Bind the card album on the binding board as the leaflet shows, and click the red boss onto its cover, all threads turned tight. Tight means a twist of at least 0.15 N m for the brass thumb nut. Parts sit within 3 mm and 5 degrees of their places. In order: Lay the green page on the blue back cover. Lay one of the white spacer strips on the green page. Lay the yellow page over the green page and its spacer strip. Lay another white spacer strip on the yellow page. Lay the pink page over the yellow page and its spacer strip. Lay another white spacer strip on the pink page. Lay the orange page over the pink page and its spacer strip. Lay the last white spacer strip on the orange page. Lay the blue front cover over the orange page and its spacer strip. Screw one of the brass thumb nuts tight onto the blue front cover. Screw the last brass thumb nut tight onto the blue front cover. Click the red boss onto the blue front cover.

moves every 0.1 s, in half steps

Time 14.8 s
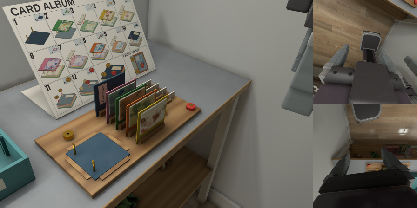C536 R582555367501600500451500413094e635453360 L544542318501600500550500587094e594451285

R502498500 L502498500
B504501500
B516504500
B531507500
B543510500
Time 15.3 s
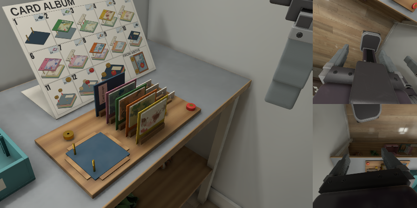C536 R575555370500600500451500413094e628453362 L537541320500600500550500587094e588451287

B551512500
B555513500
B553513500
B546511500
B534508500
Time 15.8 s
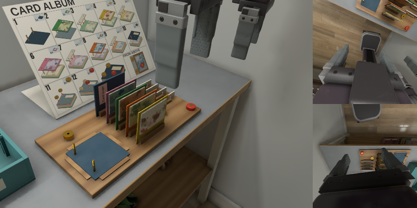C536 R545556378501600500451500413094e601453370 L507542328501600500550499587094e561451295

B520505500
hold
hold
R506498498
hold
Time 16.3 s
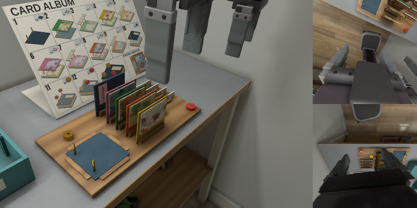C536 R544555378501600500451500413094e597453371 L506541329501600500550500587094e556451296

hold
hold
hold
hold
R485500517505488506460 L485512507502502502460
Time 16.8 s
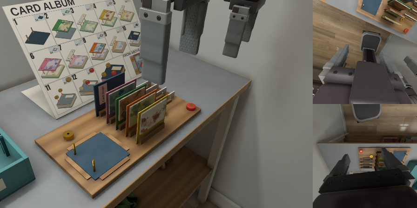C536 R543555379500600500451500413094e596453371 L505542329501600500550499587094e556451296

R461502539511474513460 L460530519502504502460
R431506563518456520460 L431552531502508504460
R409508581526442526468 L410568541504510506460
R401508588532434529500 L404574544505510508460
R403506584536432529500 L404574544505510508485
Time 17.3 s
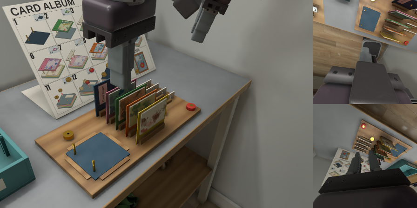C536 R521558398476596515496514401026e588457375 L484558339497600503556499583000e537460306

R414506573540430527500 L404572542505510508500
R425506562542426527500 L404574542505510510500
R440506547546424526500 L404574542505512510500
R453506532548426524500 L408570543505510508500
R467506517546430524500 L429554532505508508500
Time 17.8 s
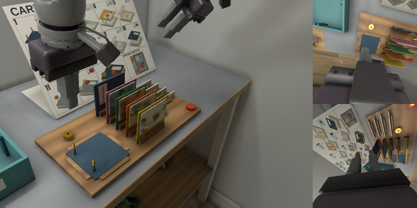C536 R504561411443579521549554432026e583464381 L459578350492599507564499577000e516481317

R479506510546432522500 L452536522
R486508503550432522500e523558508 L473518512504504506500e483526507
R484512501554432522500e507548517 Le490512503
R482514499556432525500e490540527
R484514495556432525500e485542533 Le500500500
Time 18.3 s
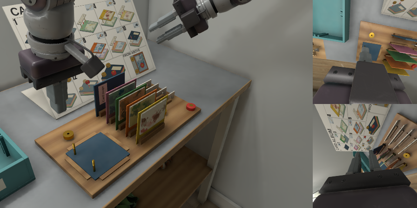C536 R499565411418557508557582502026e587478384 L453582353489599509566500575000e511488319

R489514491556432527500 L500498500
R493516487556434529500
R495518484556434533500
R497520482557434537500
R500520478555436541500
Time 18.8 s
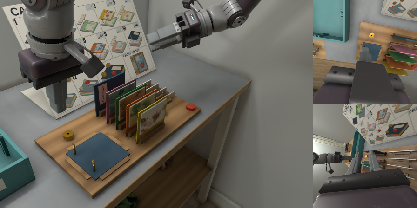C536 R496570407409534477510573568026e583492395 L453582353489599509566500575000e511488319

R504522474553438542500
R506524472550440548500
R509526469548442552500
R509526465544444556500
R511528463537446559500
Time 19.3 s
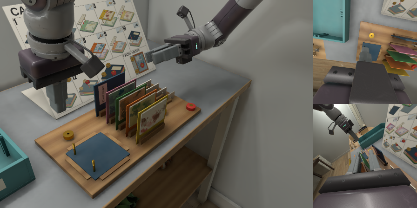C536 R498576399422510439442526578026e577514406 L453582353489599509566500575000e511488319

R513526467528456552500e478596518 Le498502502
R510520475519468540500
R505510484510482523500
R502502494503494508500
hold
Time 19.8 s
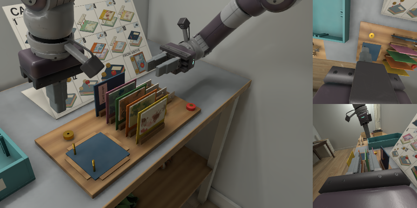C536 R499580395435500424424500565026e573529408 L453582353489599509566500575000e511488319

R502498498
hold
hold
hold
R502496498 L502496498
hold
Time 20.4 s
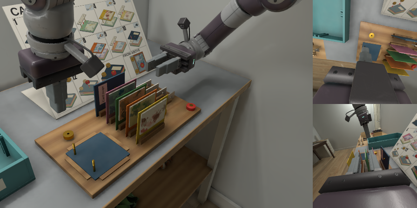C536 R499580395435500424424500565026e573529408 L453582353489599509566500575000e511488319

hold
hold
L502500498
R502510498e500516500 L502512498e498518502
R502528498e498532502 L502528498e498536502
R500542500e498546500 L502542500e500550500
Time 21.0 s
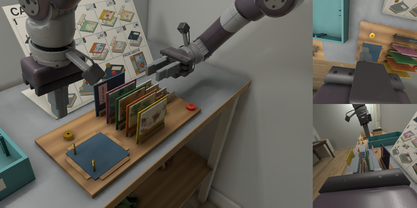C536 R500585395435500424424500565026e573532408 L453586352489599509566500575000e511491319

R500544500e500550500 L502544500e500552500
R502542498e500546500 L502540498e500548500
R502528498e500532500 L502528498e496534502
Le496516502
R502500498
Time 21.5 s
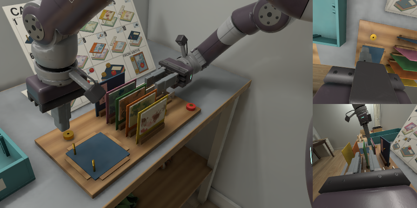C536 R499592395435500424424500565026e573541408 L453594353489599509566500575000e511500319

L502500498
hold
hold
R493500491
R485500483
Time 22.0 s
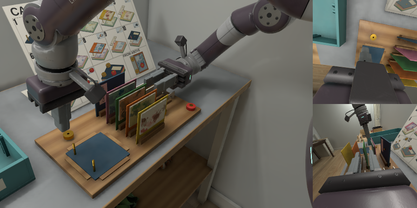C536 R498593393435500424424500565026e573542408 L453594353489599509566500575000e511500319

R480500474502498502500
R480500472
R484500479
R489500485
hold
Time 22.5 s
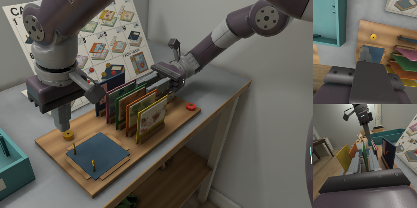C536 R494593388435500424424499565026e569543405 L453594353489599509566500575000e511500319

hold
R502498498500500500474
hold
hold
hold
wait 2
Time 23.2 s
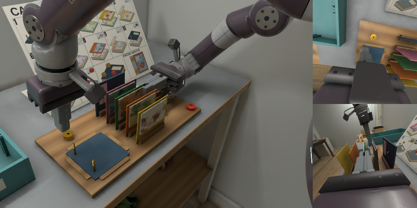C536 R494593388436500424424500564004e569543405 L453594353489599509566500575000e511500319

R502490500
R502478500
R502454500
R502428498
R502404498
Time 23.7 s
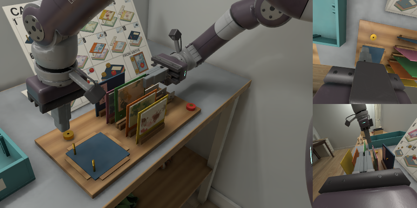C536 R494584388435500424424499565004e571535404 L453594353489599509566500575000e511500319

R502392496498502500500
R500406496491512493500
R498434494481522488500
R496464494471534482500
R495486494464544477500e523456462 Le498504500
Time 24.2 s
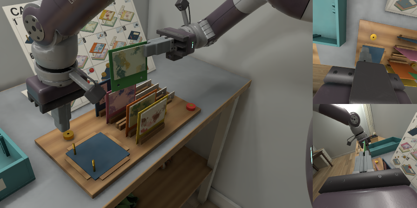C536 R493564387423498436437515576004e578517396 L453594353489599509566500575000e511500319

R497500492460548475500e515456461 Le502504500
R497506490458548477500e505458460 Le500506500
R499508488453546482500e497472458 Le500506500
R499512488451546488500e485482457 Le500506500
R499516488451546490500e482490450 Le500506500
